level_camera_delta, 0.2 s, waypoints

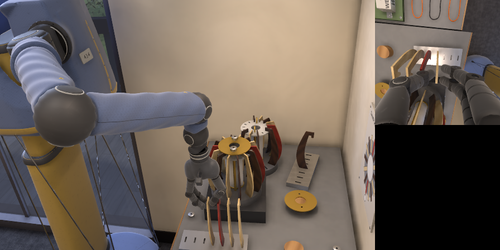R -21 869 975, 6 100 0, -98 6 20, 11, tips 0 -18 177, 15 17 178, -15 16 178. Base. Camera 1071, -5 51 86, 100 10 0

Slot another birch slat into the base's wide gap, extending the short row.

R500500500500500500491t500505500i500495500m500496500 B500500500
